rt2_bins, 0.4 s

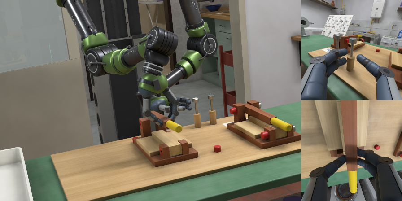R 617 -47 135, 8 20 -98, -6 98 20, 18, tips 0 -18 145, 12 18 146, -12 17 146. L 365 111 85, 82 57 0, 57 -82 1, 21, tips 0 20 145, 12 -18 146, -12 -18 146. Base. Camera 2006 -485 586, -93 27 -26, 30 95 -12

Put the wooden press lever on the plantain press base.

0 129 130 122 108 132 126 249 128 128 128 128 128 128 128 128 128 128 128 128 128 128 128 214 128 128 128 128 128 128 128 128 128 128 128 128
